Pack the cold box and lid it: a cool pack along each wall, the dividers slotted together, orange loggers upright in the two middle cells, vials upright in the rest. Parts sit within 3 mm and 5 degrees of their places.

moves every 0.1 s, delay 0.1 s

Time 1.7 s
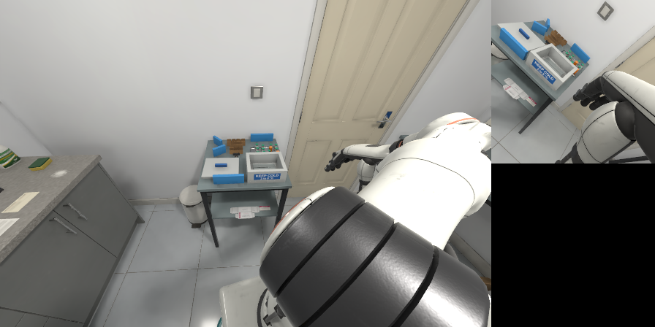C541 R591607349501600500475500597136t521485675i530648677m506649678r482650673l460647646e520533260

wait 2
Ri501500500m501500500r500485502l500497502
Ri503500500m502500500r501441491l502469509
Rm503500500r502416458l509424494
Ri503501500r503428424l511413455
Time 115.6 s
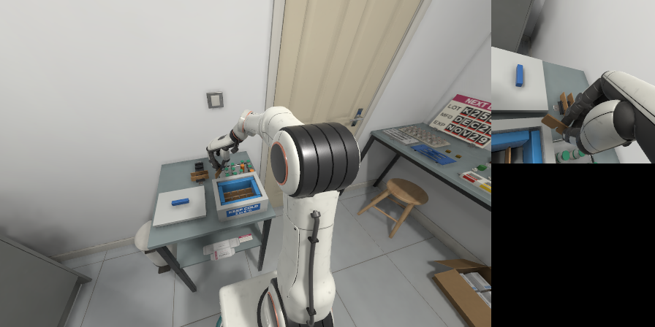C541 R476633398496600502404496528000t521557677i533576678m509576678r486560580l469559572e527537295

R538489466498477500500
R535491469498476499500
R531503474498476499500
R525516478497479499500
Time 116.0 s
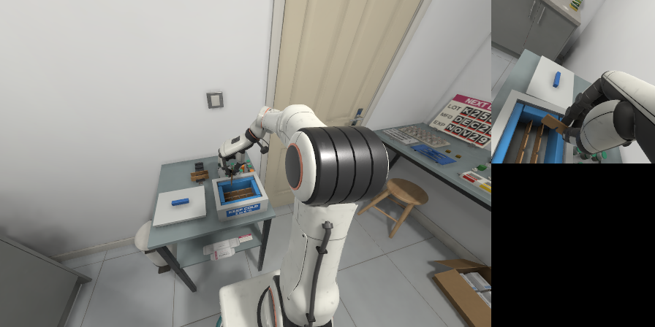C541 R490630385495600503400495493000t521557677i533576678m509576678r486560580l469559572e530536293

R516524485497483499500
R507524493498487499500
R503517498498492499500
R501507499
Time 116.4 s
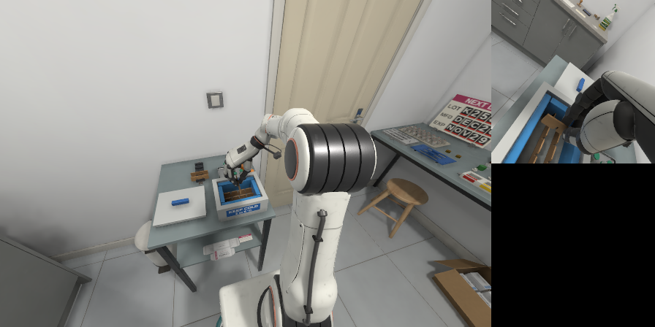C541 R495639381495600500403495475000t521557677i533576678m509576678r486560580l469559572e531537297

R500500498499500500500
hold
R501499499
R501500501500501501500
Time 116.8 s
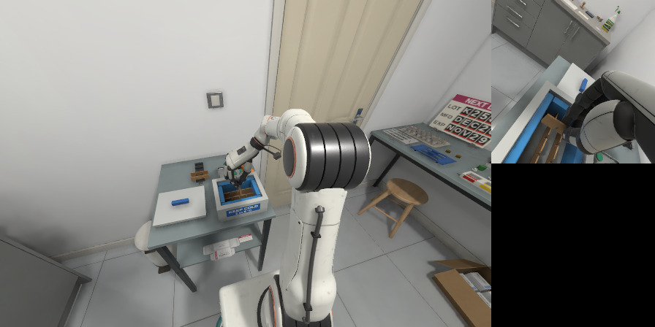C541 R495639381495600499404495474000t521557677i533576678m509576678r486560580l469559572e531538299

R501503503500502502500
R501511502
R501521500
R501526499
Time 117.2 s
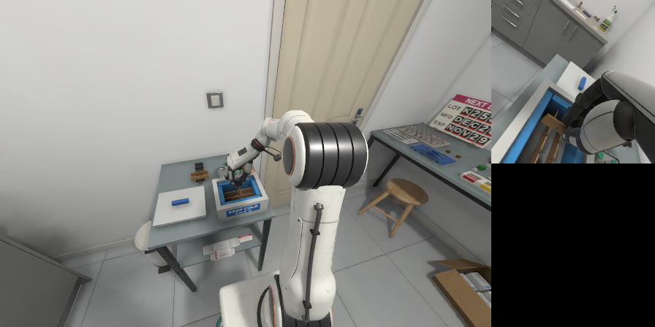C541 R495644382494600499403494475000t521557677i533576678m509576678r486560580l469559572e531539302

R501526500
R501520499
R500512499
R500506499
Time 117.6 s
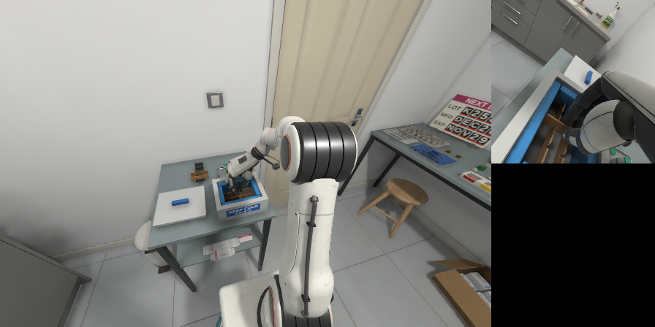C541 R495654382494600499403493476000t521557677i533576678m509576678r486560580l469559572e531541306

R501505499
hold
hold
R500499499
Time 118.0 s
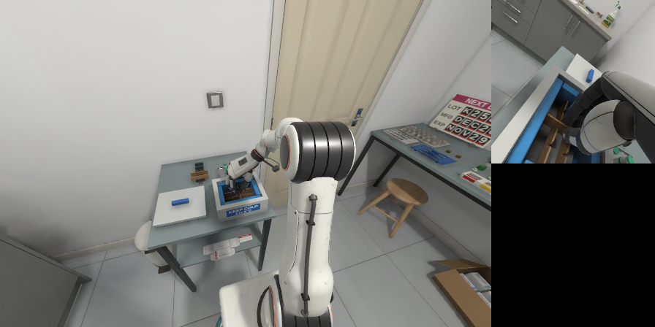C541 R495655382494600499403494475000t521557677i533576678m509576678r486560580l469559572e531541306

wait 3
R500499499
R499499499
hold
hold
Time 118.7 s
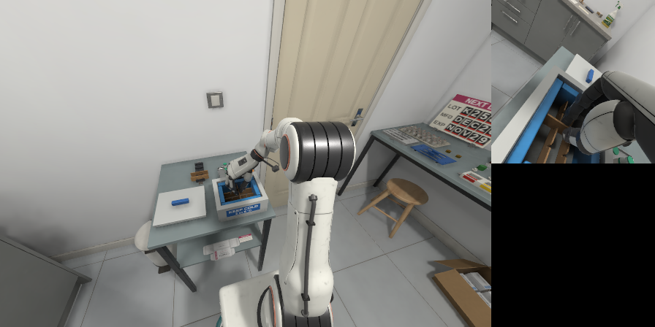C541 R494655382494600499403494476000t521557677i533576678m509576678r486560580l469559572e531541306

Ri499493498m499494497r500501500
hold
Rt501507498i499496499m500496498
Rt500501500i499500500m500499500r500499500
Rt500499500i500501500m500501500
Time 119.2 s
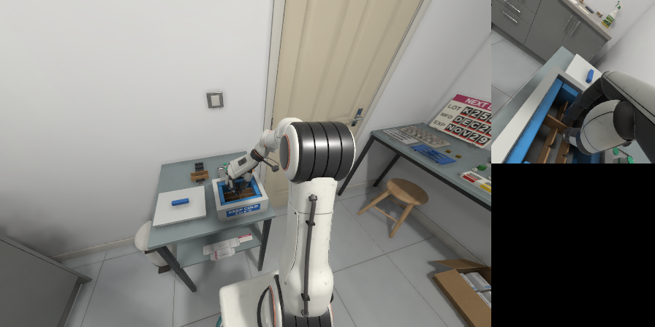C541 R494655382494600499403494475000t521557677i534576679m509576678r486561580l469559572e531541306

Rt500499500i500502500m500502500
Rt500499500i500502500m500503500
Rt500498500i500503500m500503500
Rt500495500i500505500m500505500r500499502l501498503
